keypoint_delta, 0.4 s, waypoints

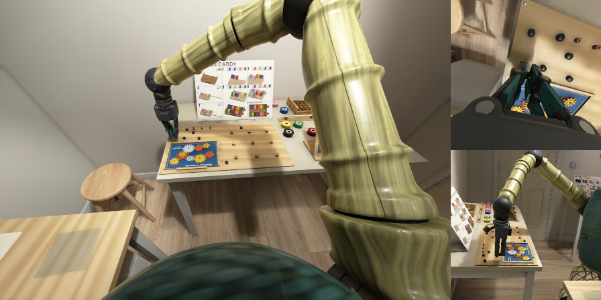R -236 443 563, 1 100 0, 100 -1 9, 8. Camera 1300, 0 70 71, 100 0 0

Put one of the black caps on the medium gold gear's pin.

R515498413508501499493501498
